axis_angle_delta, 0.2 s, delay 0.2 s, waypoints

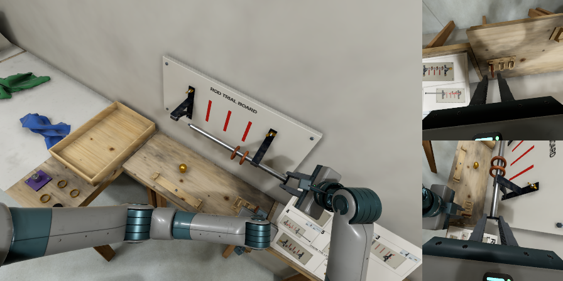R 706 -188 319, 43 45 -78, 87 4 50, 33. L 656 -170 100, 57 5 -82, -7 100 1, 27. Base. Camera 231 -115 951, 56 25 -79, 56 -82 14

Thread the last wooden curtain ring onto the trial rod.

right position: 0.0 0.1 0.0; rotation: -0.13 0.42 0.90 0.3; gripper: 2.3
left position: 0.4 0.1 -0.6; rotation: -0.76 -0.13 -0.64 0.5
base: 0.0 0.0 0.0
